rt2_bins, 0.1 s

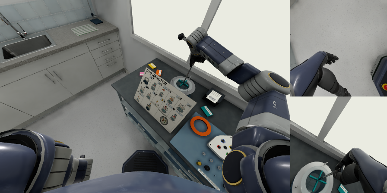R 664 -289 1133, 4 -2 -100, 63 -78 4, 0, tips 15 36 124, 16 53 126, 6 45 65, -10 42 57, -22 41 52. L 29 467 574, -38 -44 -81, -38 -73 57, 96, tips 15 12 123, 21 -106 124, 4 -106 125, -13 -107 122, -28 -104 102. Base. Camera 105 3 1550, 57 2 -82, 4 -100 0

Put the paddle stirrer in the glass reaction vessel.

0 128 128 126 128 128 128 253 128 128 128 128 128 128 128 128 128 128 128 128 128 128 128 128 128 128 128 128 128 0 128 128 128 128 128 128 128 128 128 128 128 128 128 128 128 128 128 128
